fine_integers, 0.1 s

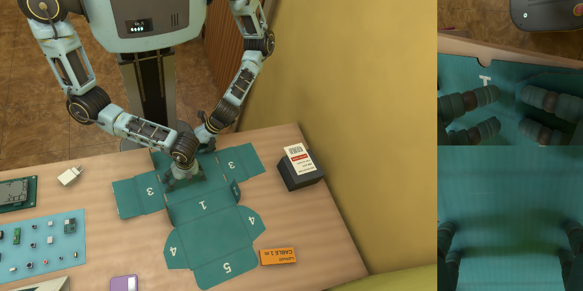R 400 -14 14, 1 0 -100, 2 100 0, 112, tips 19 -66 131, 19 66 131, -19 66 131, -19 -67 131. L 297 55 10, -1 -47 -88, 3 88 -47, 16, tips 19 16 108, 19 -17 109, -19 -17 109, -19 16 108. Base. Camera 767 -147 915, -43 28 -86, 39 92 11
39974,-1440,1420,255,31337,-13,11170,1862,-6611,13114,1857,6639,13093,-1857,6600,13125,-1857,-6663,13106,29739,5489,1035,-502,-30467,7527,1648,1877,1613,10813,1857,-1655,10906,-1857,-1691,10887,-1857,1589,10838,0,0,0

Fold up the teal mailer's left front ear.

39795,-1439,233,380,31404,-79,10125,1914,-5935,13301,1857,6306,13300,-1857,6427,13200,-1857,-5963,13306,29696,6127,3816,-343,-30518,7111,4060,1877,3313,11413,1857,-2855,11306,-1857,-2891,11287,-1857,3589,11438,-2,-3,-2
